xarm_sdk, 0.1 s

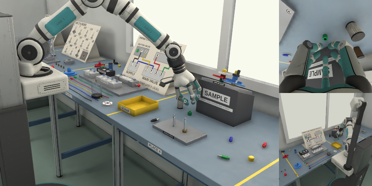R 624 -417 76, 30 -23 -93, 95 -5 32, 33, tips 0 -24 147, 24 -8 146, 15 20 146, -14 20 147, -23 -8 147. Base. Camera -377 -1332 590, 57 75 -34, 80 -60 1
arm.set_servo_cartesian([624.3, -417.1, 76.2, 160.8, 11.5, 83.0])
arm.set_gripper_position(176)
arm.move_thumb(0.0, -24.1, 146.8)
arm.move_index(23.6, -7.8, 146.3)
arm.move_middle(14.6, 19.7, 146.3)
arm.move_ring(-14.2, 19.8, 146.6)
arm.move_little(-22.9, -7.7, 146.6)
base.move(0.0, 0.0, 0.0)

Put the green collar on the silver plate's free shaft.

arm.set_servo_cartesian([622.8, -415.7, 68.3, 165.8, 8.6, 83.9])
arm.set_gripper_position(179)
arm.move_index(23.7, -7.9, 146.3)
arm.move_middle(14.1, 18.9, 146.8)
arm.move_ring(-14.5, 20.3, 146.8)
arm.move_little(-22.5, -6.9, 146.6)
base.move(0.0, -0.2, 0.0)
